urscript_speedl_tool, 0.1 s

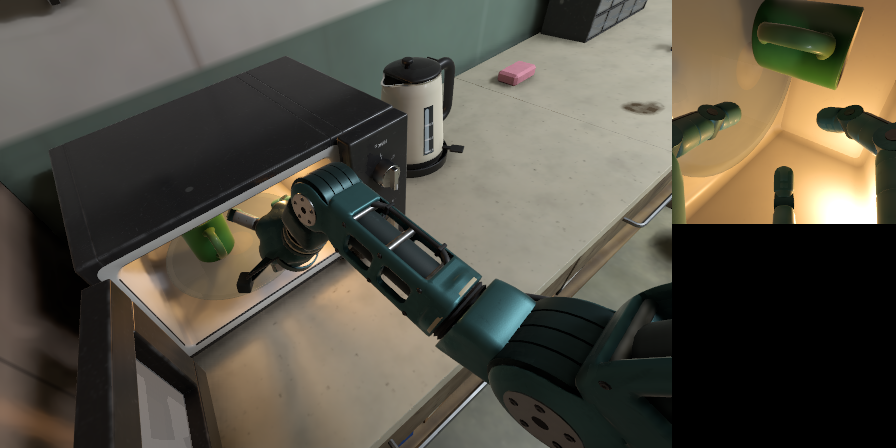R -181 408 416, -60 39 70, 0 -87 49, 67, tips 0 -48 153, 34 20 152, -34 20 152. Camera 482, -9 72 69, 99 13 0

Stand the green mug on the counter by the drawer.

speedl(in_tool([0.070, -0.042, -0.048, -0.27, 0.16, 0.80]), a=5)
rq_move(58)
set_thumb([0.000, 0.000, 0.000])
set_index([0.000, 0.000, 0.000])
set_middle([0.000, 0.000, 0.000])
